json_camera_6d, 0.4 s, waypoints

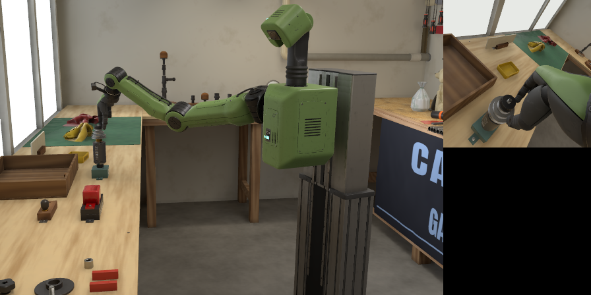R -472 -90 1965, -9 98 18, -46 -20 87, 17, tips 16 23 125, 15 68 125, 6 43 74, -10 40 66. Base. Camera 565, 1 -97 -22
{"arm": {"position": [-0.472, -0.090, 1.965], "rotation": [-0.885, 0.010, -0.465, -0.457, -0.203, 0.866], "gripper": 0.017, "thumb": [0.016, 0.023, 0.125], "index": [0.015, 0.068, 0.125], "middle": [0.006, 0.043, 0.074], "ring": [-0.010, 0.040, 0.066]}, "base": [0.000, 0.000, 0.000]}

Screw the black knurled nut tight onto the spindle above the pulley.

{"arm": {"position": [-0.487, -0.089, 1.967], "rotation": [-0.771, 0.128, -0.624, -0.637, -0.178, 0.751], "gripper": 0.018, "thumb": [0.015, 0.024, 0.125], "index": [0.015, 0.071, 0.125], "middle": [0.006, 0.043, 0.073], "ring": [-0.010, 0.040, 0.066]}, "base": [0.000, 0.000, 0.000]}
